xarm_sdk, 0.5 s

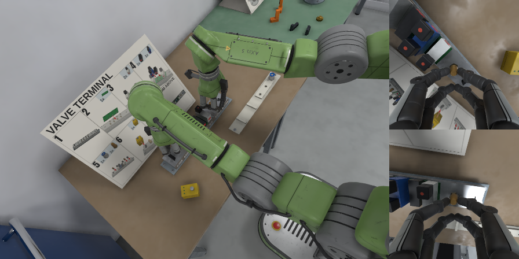R 535 8 64, -4 2 -100, 17 -98 -3, 12, tips 18 -14 146, 18 13 146, -18 7 146, -18 -6 146. L 563 210 65, 3 1 -100, -73 68 -2, 12, tips 19 13 147, 18 -15 147, -18 -5 147, -18 8 147. Base. Camera 228 330 699, 42 -28 -86, -77 -61 -18
right.set_servo_cartesian([535.5, 8.3, 64.0, -178.4, 2.0, 9.9])
right.set_gripper_position(79)
right.move_thumb(18.1, -14.3, 146.3)
right.move_index(18.4, 13.4, 146.4)
right.move_middle(-18.4, 7.0, 146.4)
right.move_ring(-18.4, -5.9, 146.4)
left.set_servo_cartesian([562.9, 210.0, 64.5, -179.0, 1.5, -133.2])
left.set_gripper_position(78)
left.move_thumb(18.7, 12.5, 147.0)
left.move_index(18.4, -15.1, 147.2)
left.move_middle(-18.4, -5.2, 146.8)
left.move_ring(-18.4, 7.6, 146.5)
base.move(0.0, 0.0, 0.0)

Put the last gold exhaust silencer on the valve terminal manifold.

right.set_servo_cartesian([544.2, 5.4, 90.6, -179.0, 1.6, -4.8])
right.set_gripper_position(143)
right.move_thumb(18.1, -18.1, 146.4)
right.move_index(18.4, 18.0, 146.2)
right.move_middle(-18.4, 16.8, 145.9)
right.move_ring(-18.4, -16.8, 146.0)
left.set_servo_cartesian([555.1, 206.4, 91.6, -179.4, 1.2, -147.9])
left.set_gripper_position(149)
left.move_thumb(18.7, 17.4, 146.3)
left.move_index(18.4, -19.6, 146.5)
left.move_middle(-18.4, -17.1, 146.3)
left.move_ring(-18.4, 17.1, 146.3)
base.move(0.1, 0.2, 0.0)
